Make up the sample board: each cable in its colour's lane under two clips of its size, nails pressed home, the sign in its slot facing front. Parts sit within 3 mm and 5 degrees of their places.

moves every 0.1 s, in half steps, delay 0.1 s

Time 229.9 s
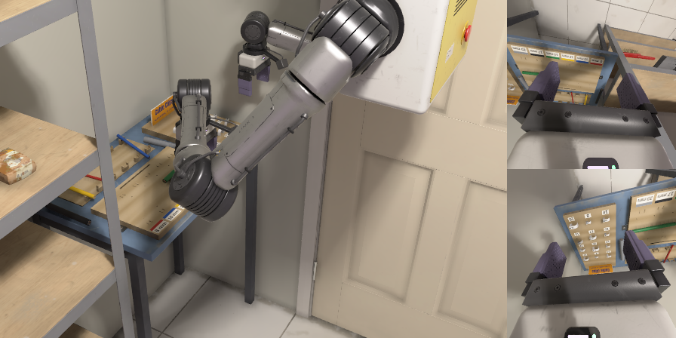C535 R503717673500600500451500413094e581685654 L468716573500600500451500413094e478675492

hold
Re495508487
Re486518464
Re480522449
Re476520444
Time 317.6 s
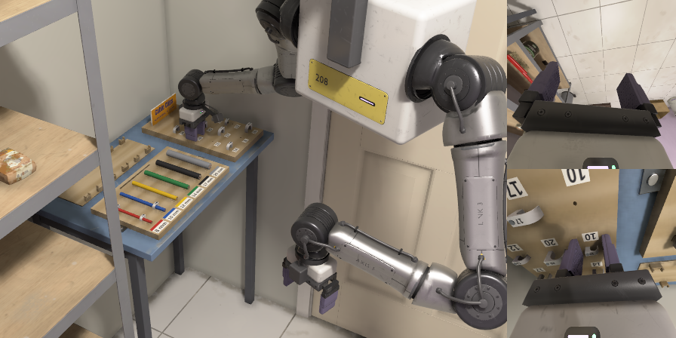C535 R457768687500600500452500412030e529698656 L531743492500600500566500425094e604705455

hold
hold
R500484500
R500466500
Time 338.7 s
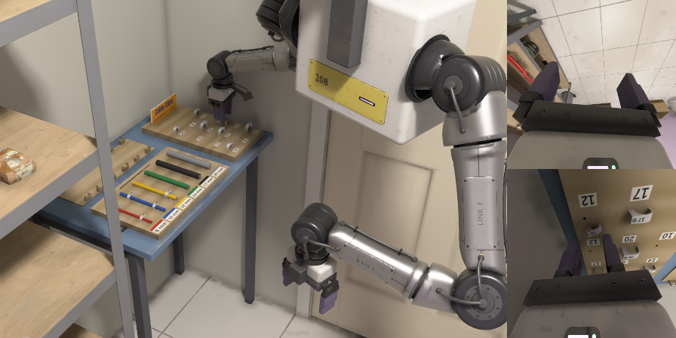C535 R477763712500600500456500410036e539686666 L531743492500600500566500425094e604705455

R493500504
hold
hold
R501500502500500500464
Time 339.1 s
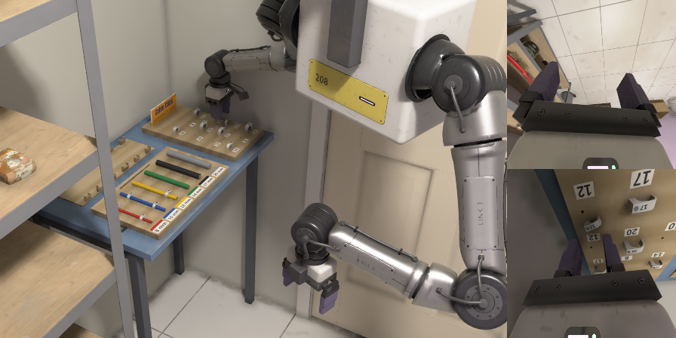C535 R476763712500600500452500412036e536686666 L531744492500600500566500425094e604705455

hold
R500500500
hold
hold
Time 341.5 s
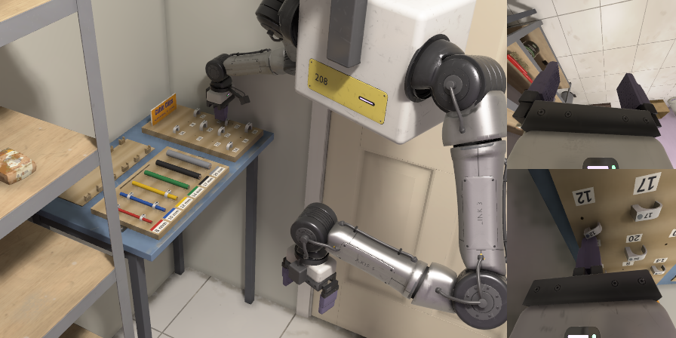C535 R477766712499600500452500412000e536688665 L531743492500600500566500425094e604705455

hold
hold
R511502496
R513502495
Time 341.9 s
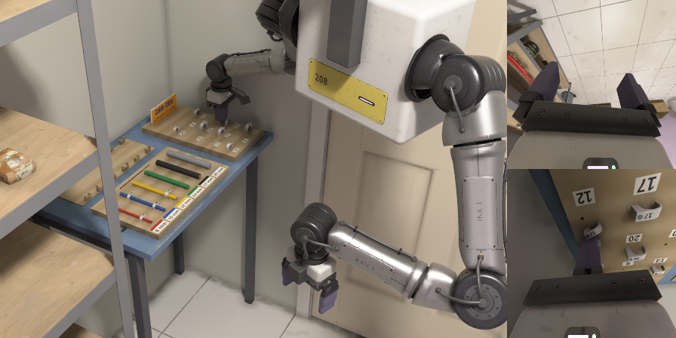C535 R477766712499600500452500412000e536688665 L531743492500600500566500425094e604705455

R515502494
R517502493
R518504492
hold
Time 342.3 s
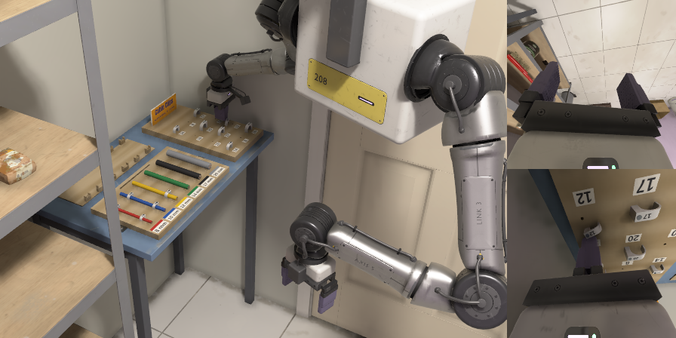C535 R477766712498600501452500412000e537688665 L531743492500600500566500425094e604705455

R519506493
R519506493
hold
hold
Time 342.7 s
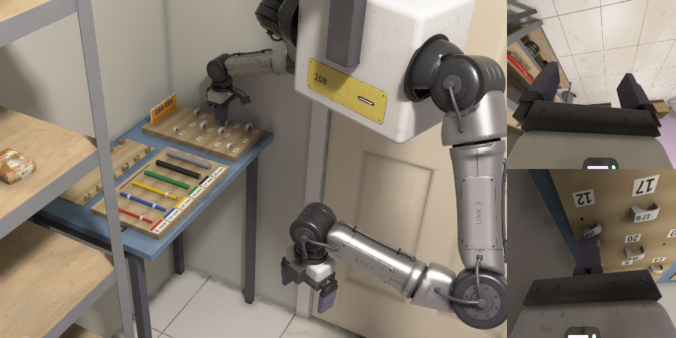C535 R477766712498600501453500412000e538688665 L531743492500600500566500425094e604705455

hold
hold
hold
hold
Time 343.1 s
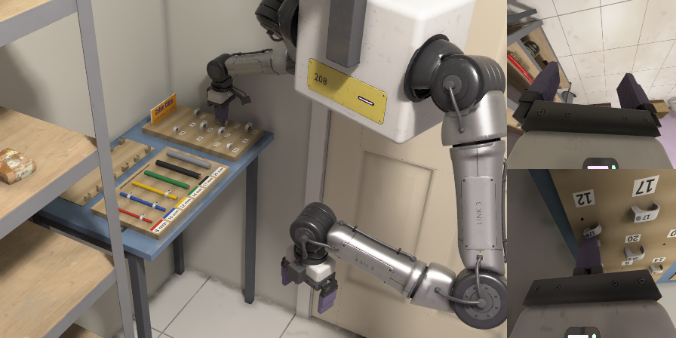C535 R477766712498600501452500412000e538688665 L531743492500600500566500425094e604705455

hold
hold
hold
hold
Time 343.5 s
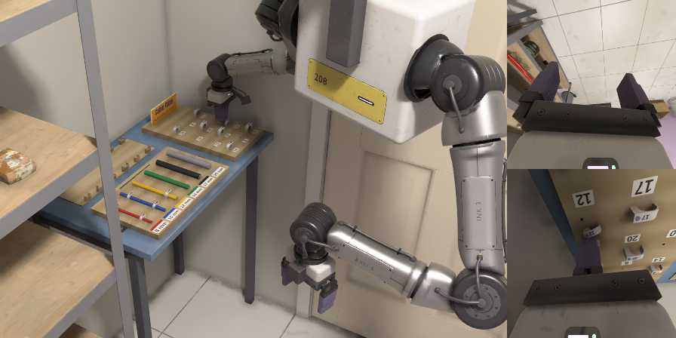C535 R477766711498600501452500412000e538688665 L531743492500600500566500425094e604705455

R522508494
R524508493
R525510492
R527512491
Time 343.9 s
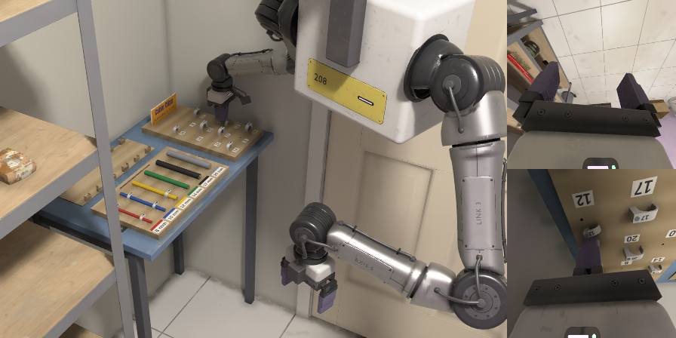C535 R477766711498600501453500412000e538688665 L531743492500600500566500425094e604705455

hold
hold
hold
hold
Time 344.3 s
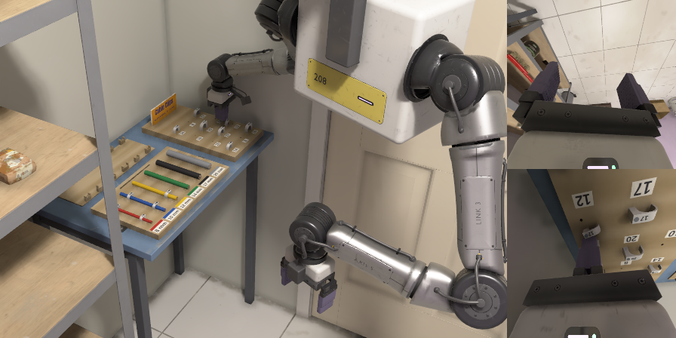C535 R477766711497600501453500412000e539688664 L530743492500600500566500425094e604705455

hold
hold
hold
hold
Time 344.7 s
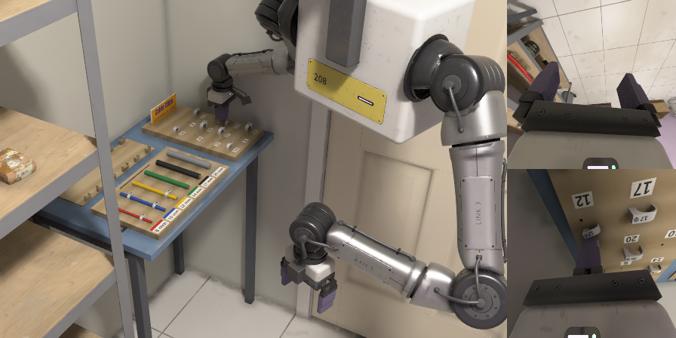C535 R477766711497600501453500412000e539688664 L530743492500600500566500425094e604705455

hold
hold
hold
hold
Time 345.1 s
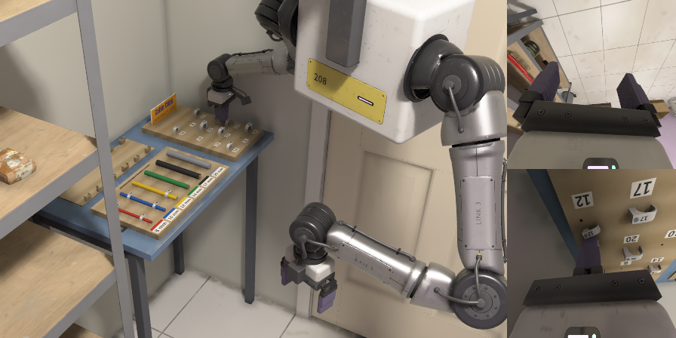C535 R477766711497600501453499412000e539688664 L530743492500600500566500425094e604705455

R528512493
R532514491
R533514490
R535516489
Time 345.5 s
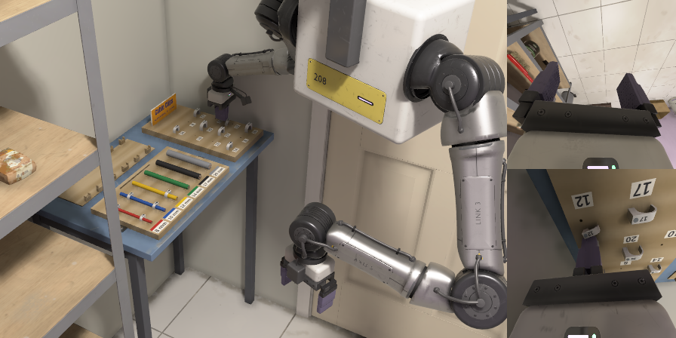C535 R477766711497600501453499412000e539688664 L530743492500600500566500425094e604705455

hold
hold
hold
hold
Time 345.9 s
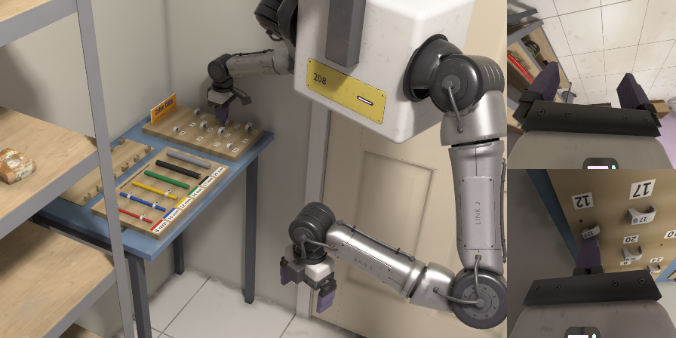C535 R477766711497600501453500412000e540688664 L530743492500600500566500425094e604705455

hold
hold
hold
hold
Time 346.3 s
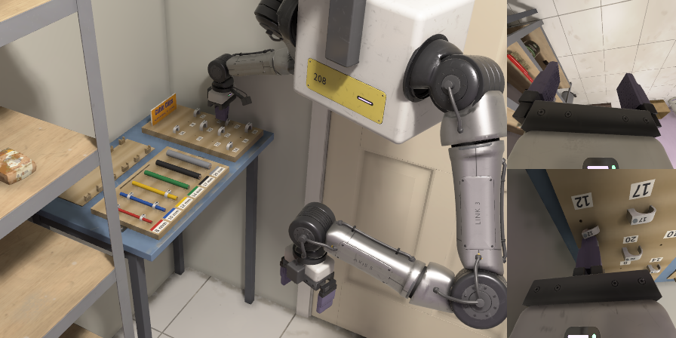C535 R477766711497600501453499412000e540688664 L530743492500600500566500425094e604705455

hold
hold
hold
R536516490
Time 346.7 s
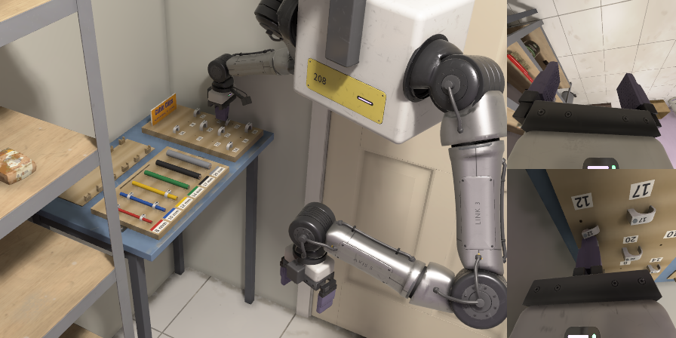C535 R477766711497600501453499412000e540688664 L530743492500600500566500425094e604705455

R538516489
R540516488
R541516487
hold
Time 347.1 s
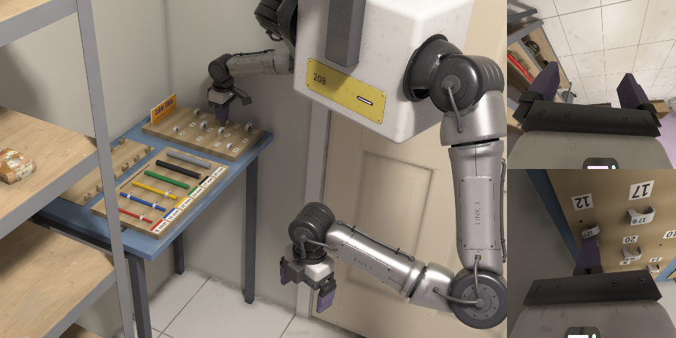C535 R477765711496600501453499412000e540688664 L530743492500600500566500425094e604705455

hold
hold
hold
hold
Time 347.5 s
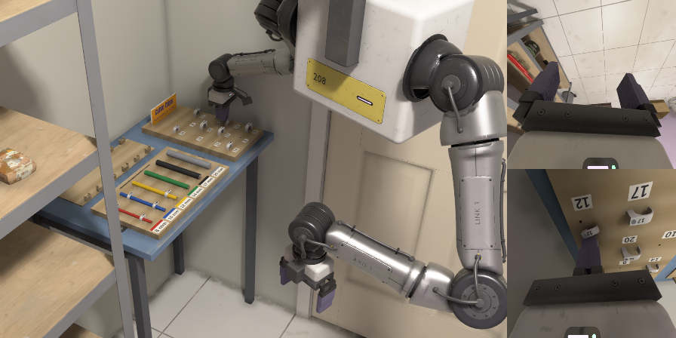C535 R478765710496600501453499412000e541688664 L530743492500600500566500425094e604705455

hold
hold
hold
hold
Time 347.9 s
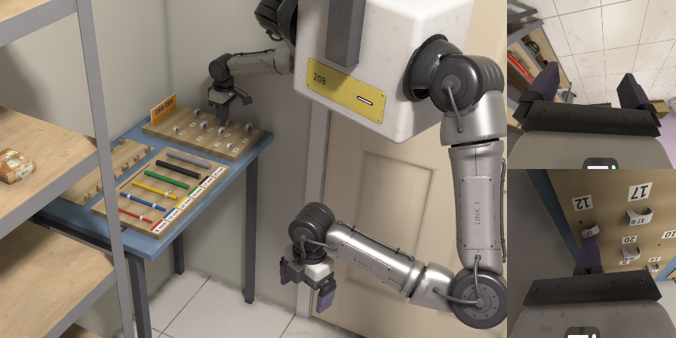C535 R478765710496600501453499412000e541688664 L530743492500600500566500425094e604705455

hold
hold
hold
hold
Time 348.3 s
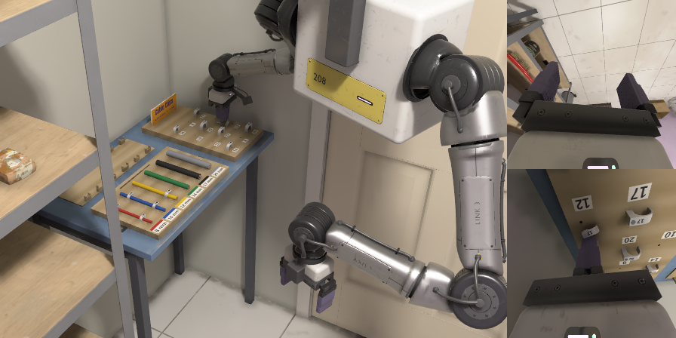C535 R478765710496600501453499412000e541688664 L530743492500600500566500425094e604705455

hold
R538520489
hold
hold
